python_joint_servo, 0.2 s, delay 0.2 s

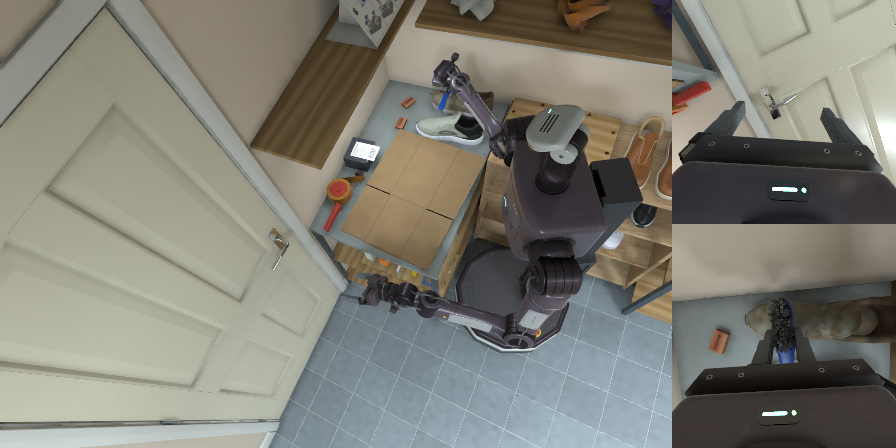R joints -3 26 63 94 -14 -99 -112, 226 -733 961, -13 -39 -91, -90 44 -6, 28. L joints 8 17 -18 99 -6 -25 -10, 659 128 997, 93 -28 -25, 37 78 50, 110. Torso joints 783. Base. Camera 391 552 2394, 21 -43 -88, -97 0 -23
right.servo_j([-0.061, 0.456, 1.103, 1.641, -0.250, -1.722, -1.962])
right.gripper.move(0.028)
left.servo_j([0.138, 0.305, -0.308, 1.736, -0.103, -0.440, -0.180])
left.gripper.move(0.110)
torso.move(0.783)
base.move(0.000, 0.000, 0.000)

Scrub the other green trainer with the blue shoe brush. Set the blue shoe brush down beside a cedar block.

right.servo_j([-0.071, 0.447, 1.099, 1.634, -0.248, -1.703, -1.954])
right.gripper.move(0.018)
left.servo_j([0.137, 0.305, -0.308, 1.737, -0.103, -0.440, -0.180])
